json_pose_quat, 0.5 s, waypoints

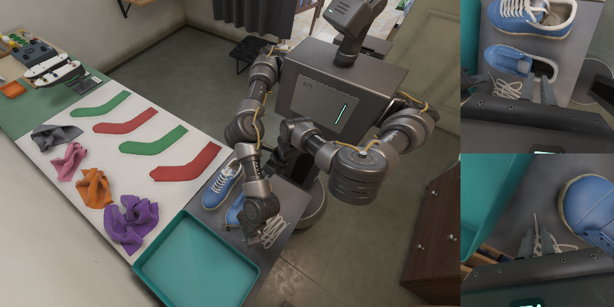R 588 43 43, 0 0 -100, -59 -81 0, 14. L 384 -46 140, 27 -24 -93, -96 -7 -26, 14. Base. Camera 767 148 920, -41 -39 -83, -65 76 -4
{"right": {"position": [0.588, 0.043, 0.043], "rotation": [0.002, 0.951, -0.308, -0.001], "gripper": 0.014}, "left": {"position": [0.384, -0.046, 0.140], "rotation": [0.007, -0.708, 0.682, -0.184], "gripper": 0.014}, "base": [0.000, 0.000, 0.000]}

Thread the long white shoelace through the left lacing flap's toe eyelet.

{"right": {"position": [0.594, 0.042, 0.029], "rotation": [0.002, 0.934, -0.358, -0.001]}, "left": {"position": [0.383, -0.047, 0.140], "rotation": [0.007, -0.709, 0.681, -0.184]}}
